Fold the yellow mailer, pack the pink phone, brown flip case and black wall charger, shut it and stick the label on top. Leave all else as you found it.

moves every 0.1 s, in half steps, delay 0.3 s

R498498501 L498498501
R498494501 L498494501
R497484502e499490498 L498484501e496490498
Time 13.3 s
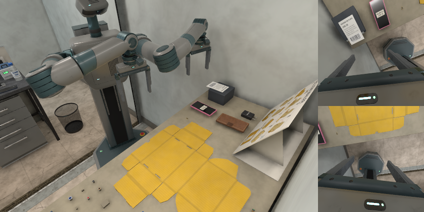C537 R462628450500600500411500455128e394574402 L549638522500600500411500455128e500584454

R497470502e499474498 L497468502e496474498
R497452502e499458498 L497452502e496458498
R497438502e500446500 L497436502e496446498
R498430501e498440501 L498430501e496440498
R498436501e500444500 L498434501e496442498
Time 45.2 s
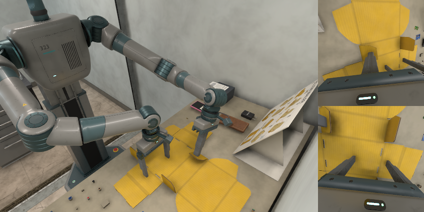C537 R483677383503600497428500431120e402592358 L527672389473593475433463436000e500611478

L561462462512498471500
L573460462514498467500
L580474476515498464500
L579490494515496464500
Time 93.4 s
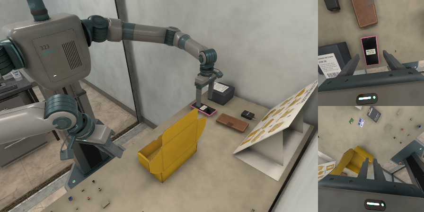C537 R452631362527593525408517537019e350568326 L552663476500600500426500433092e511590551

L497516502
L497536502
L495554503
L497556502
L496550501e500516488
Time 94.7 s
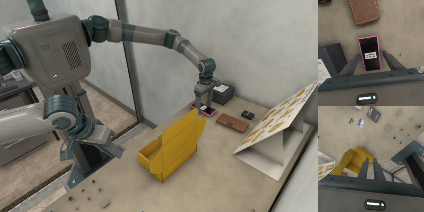C537 R452631362527593525408517537019e350568326 L551675476500600500426500433092e511594550

hold
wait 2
L495452496500500500490
L488410489500504500500
L467388460499522498500
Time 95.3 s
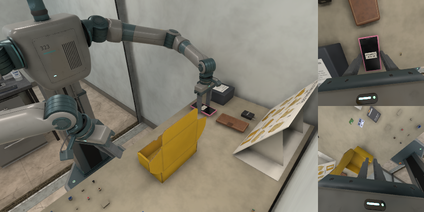C537 R452631362527593525408517537019e350568326 L551675476500600500426500433070e511594550

L441400431500542500500
L418422403500560500500
L406442385500568500500
L400456376500570500500e519504401
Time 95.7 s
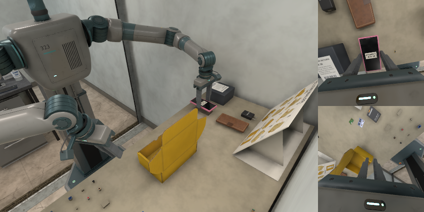C537 R452631362527593525408517537019e350568326 L549664473500600500422500437069e512591550

L399464370500570500500e518506388
L402472368500570500500e514508379
L405480366500572500500e509512370
L408488366500572500500e502512365
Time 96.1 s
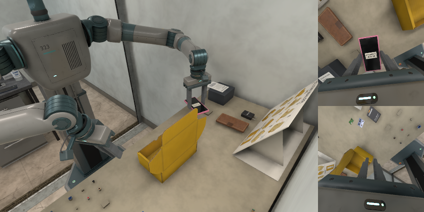C537 R452631362527593525408517537019e350568326 L535655455500600500405500468069e514590540

L412494364500572500500e496510362
L415496369500570500500
L418496374497570499500
L421496379497570499500
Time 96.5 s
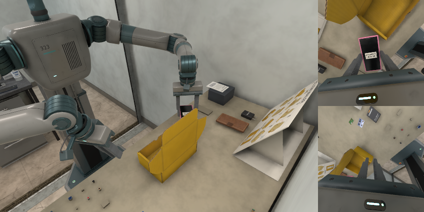C537 R452631362527593525408517537019e350568326 L521652434500600500400500507069e516592521

L426498386497570499500
L433500393499570498500
L438504402499568498500
L445512412499550498500
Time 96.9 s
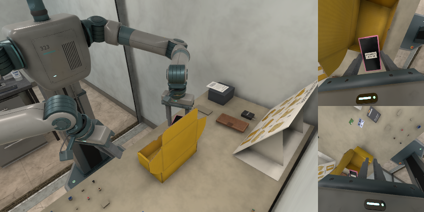C537 R452631362527593525408517537019e350568326 L510652416500600500408500540069e514593501

L454518425
L468516451
L484508475
hold
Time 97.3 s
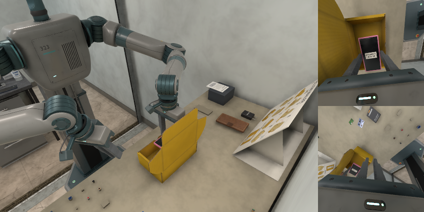C537 R451631362527593525409517537019e350568326 L499654398500600500430500571069e510592484

L497498499
hold
hold
L498520501
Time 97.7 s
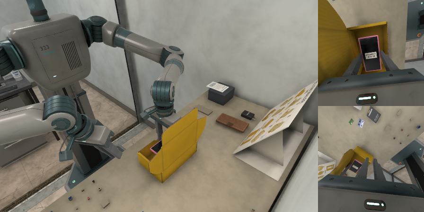C537 R451631362527593525409517537019e350568326 L496656393501600500432501573069e507594478

L500544500
L501568502501500502500
L501578502e485534495
L499578503e486534500
